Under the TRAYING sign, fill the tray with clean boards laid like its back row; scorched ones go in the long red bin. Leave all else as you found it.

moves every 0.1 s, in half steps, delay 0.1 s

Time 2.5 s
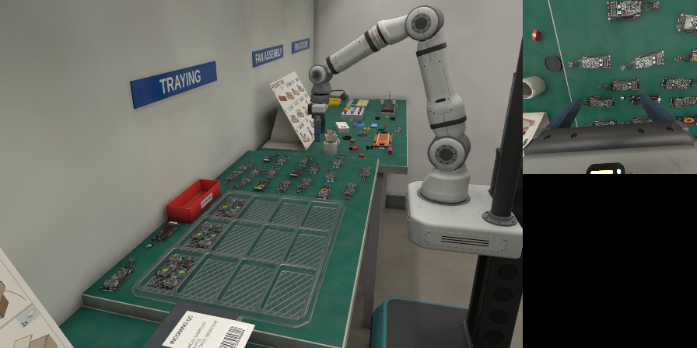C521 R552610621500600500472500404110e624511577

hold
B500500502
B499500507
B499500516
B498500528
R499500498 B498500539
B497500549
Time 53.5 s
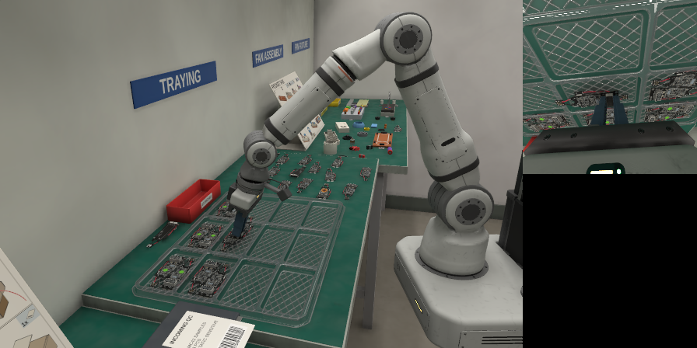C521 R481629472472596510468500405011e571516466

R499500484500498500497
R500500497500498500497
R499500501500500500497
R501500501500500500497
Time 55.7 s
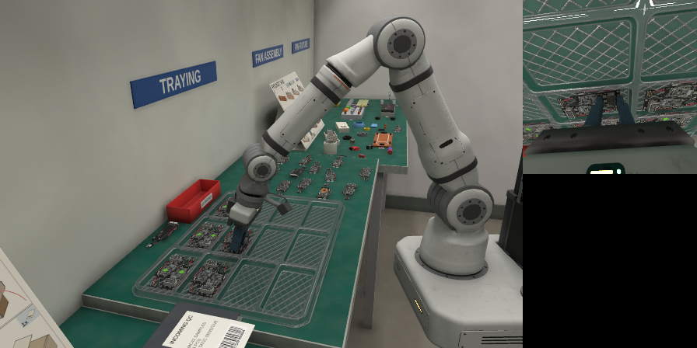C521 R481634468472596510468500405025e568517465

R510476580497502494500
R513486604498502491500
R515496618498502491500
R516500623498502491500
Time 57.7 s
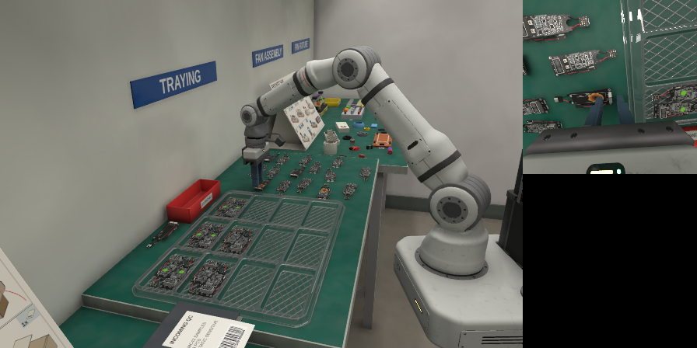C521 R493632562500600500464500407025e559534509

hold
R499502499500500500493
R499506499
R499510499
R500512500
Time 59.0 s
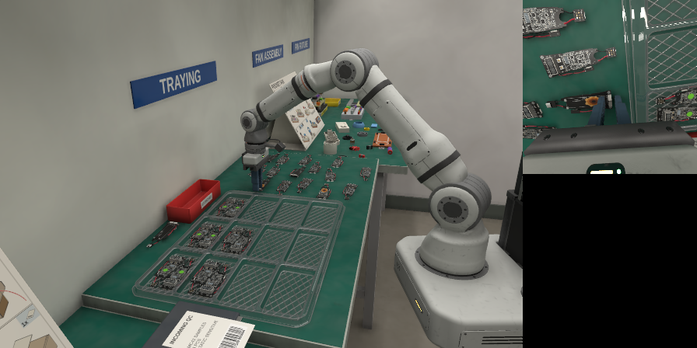C521 R492636562500600501464500407017e558536510

hold
hold
hold
hold
R500498500
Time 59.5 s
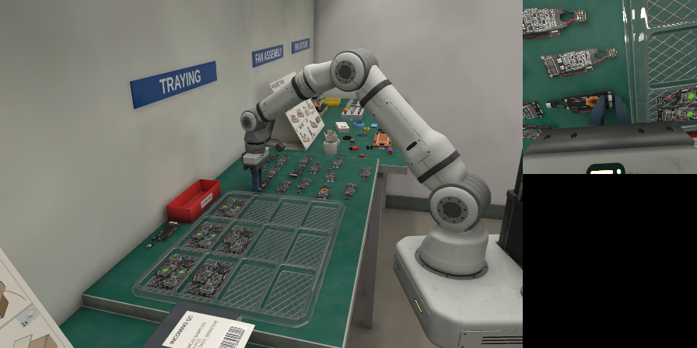C521 R493636562500600500464500407017e558536510

R500496500
hold
hold
hold
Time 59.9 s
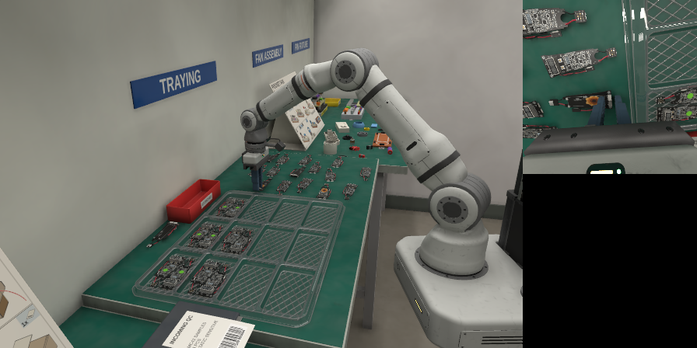C521 R493636562500600500464500407018e558535510

R500500500500500500488
hold
hold
hold
hold
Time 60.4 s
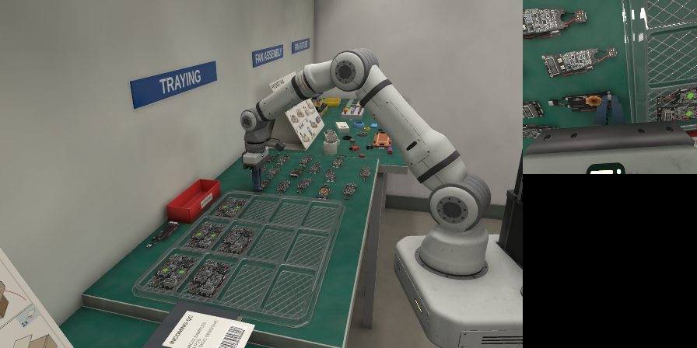C521 R493636562500600500464500407005e558535510

hold
R500496500
R501478499
R499458499
R489440491
R473436479500500503500
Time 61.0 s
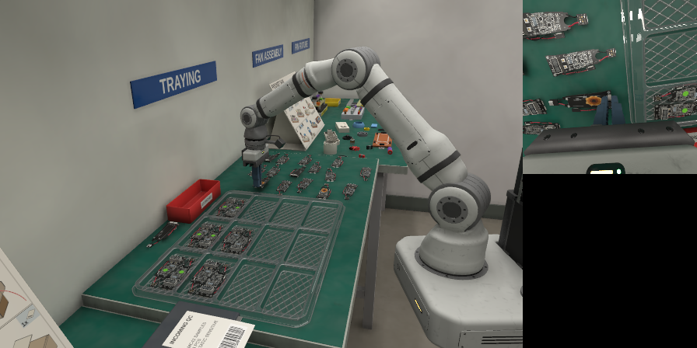C521 R493632562500600500464500407005e559534509

R444450456501498504500
R418470436503498506500
R402490424503498506500
R399498424504498507500
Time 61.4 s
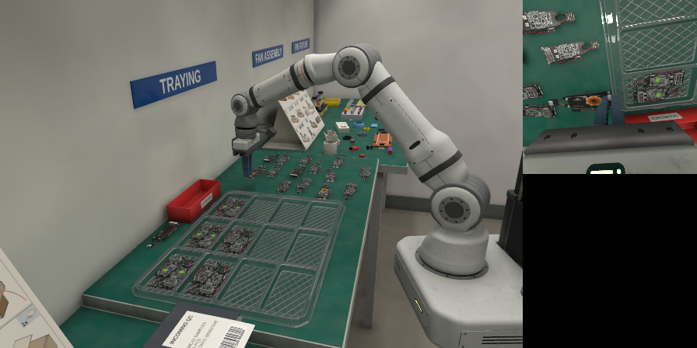C521 R483622554497600501464500407005e557533504

R402500424502498509500
R401500422502498509500
R401500422502498509500
R405500427502498509500
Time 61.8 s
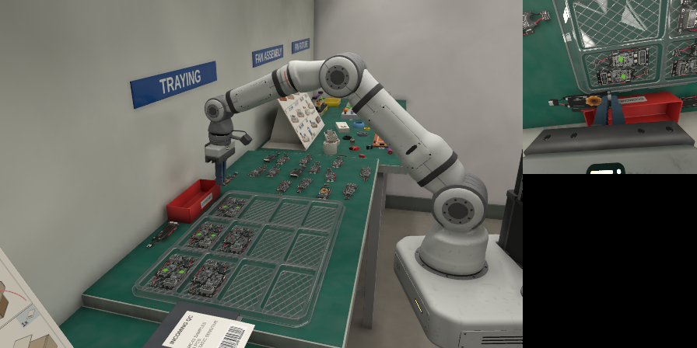C521 R462622538493600503466500406005e548538497

R416498436502498509500
R431500447501498507500
R448500460
R465500473500498503500
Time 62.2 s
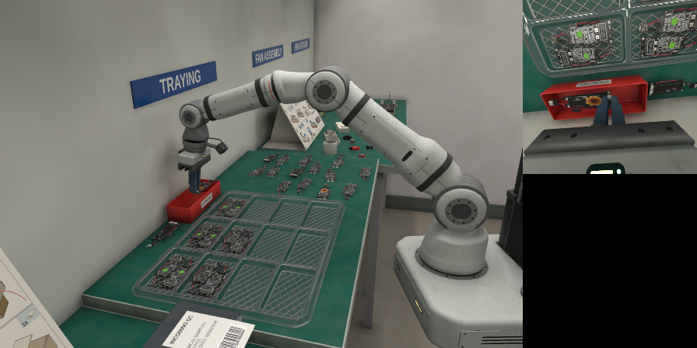C521 R444622524487599505467500406005e537546491

R481498485
hold
hold
hold
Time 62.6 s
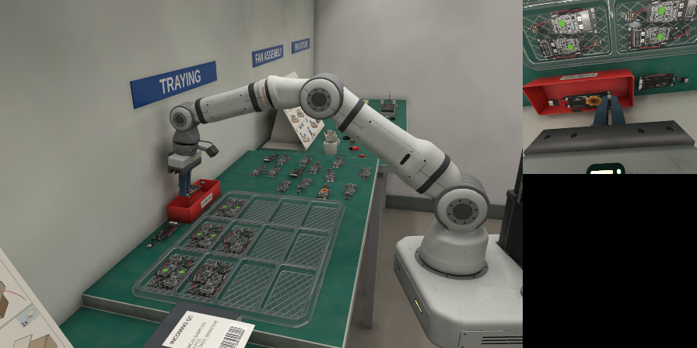C521 R440622521486599505468500405005e536548490

R506510500501500501500
R510520499
R510532499500498500500
R504538499
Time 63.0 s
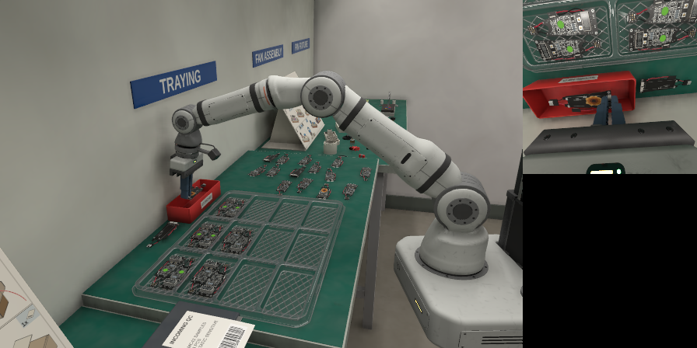C521 R441624521486599505468500405005e536547490

R500540500
R500538500
R500528500
R500520500
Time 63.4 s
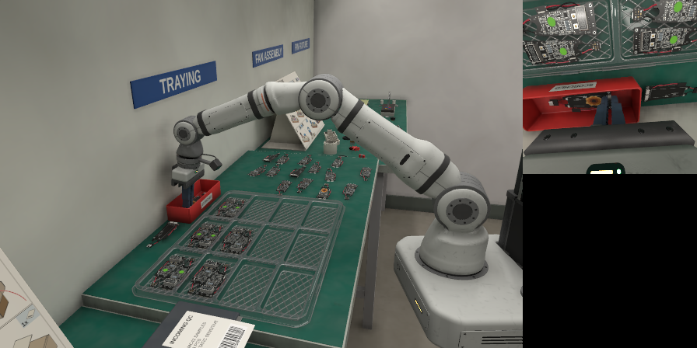C521 R442632521486599505469500405005e535548491

R500510500
hold
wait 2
R501500501500500500513
hold
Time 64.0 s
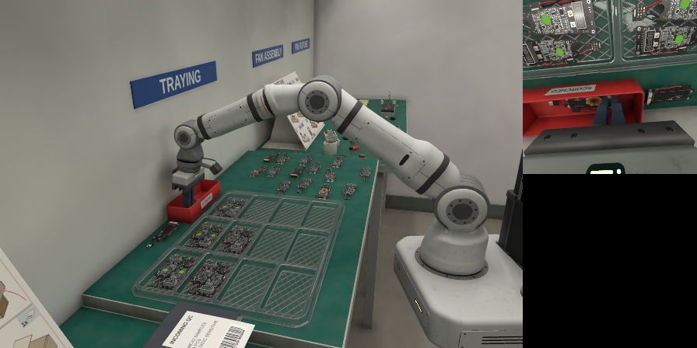C521 R441634521486599505469500405005e535549491

hold
hold
hold
hold
R500490500
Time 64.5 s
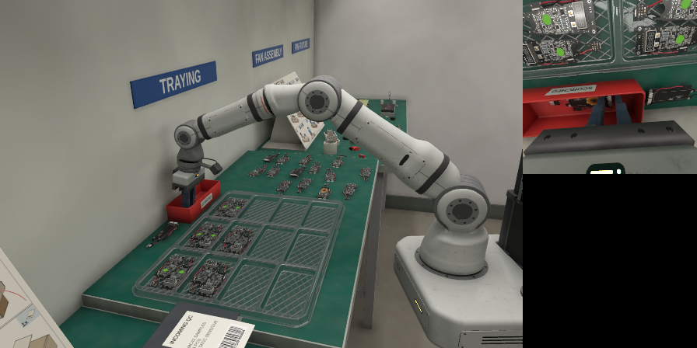C521 R442634521486599505469500405018e535549491

R500472500
R505456503
R516448509
R541458528
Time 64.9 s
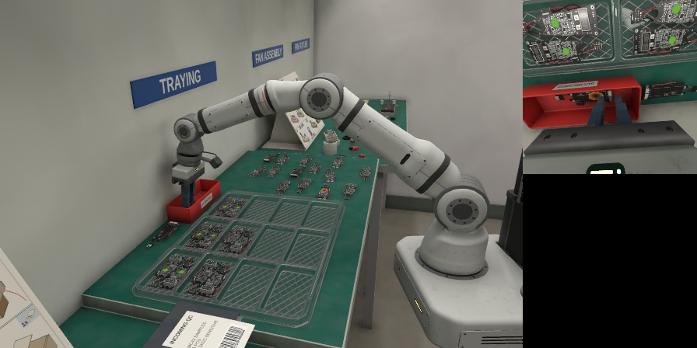C521 R442628521486599505469500405018e536548491

R572476553
R597494572499500499500
R611498578499498496500
R612500580499498493500
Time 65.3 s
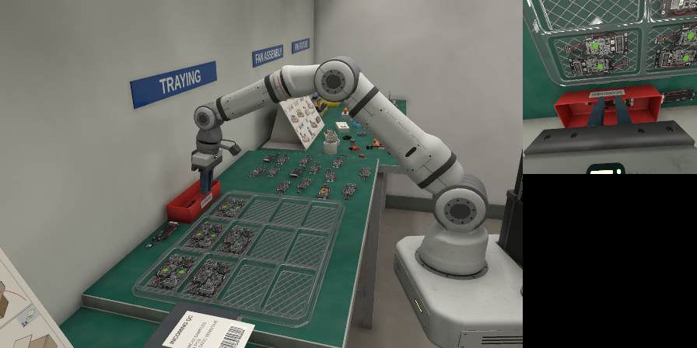C521 R457624532486599504469500405018e545538494

R612500580499498493500
R611500578498498491500
R611500578498496491500
R611498578499496493500
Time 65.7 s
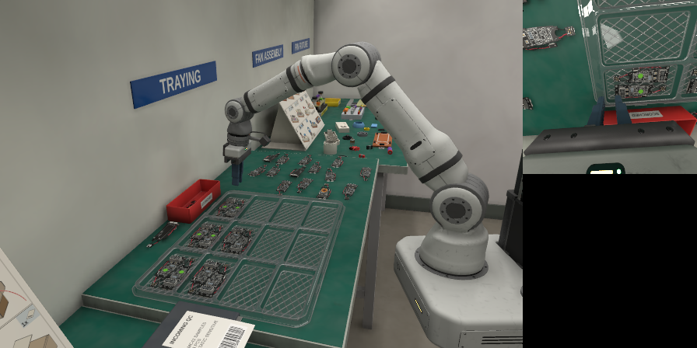C521 R480624548491600503471500404018e557531500

R612500580497498494500
R608500578497498494500
R605506575498498491500
R593510567499498493500
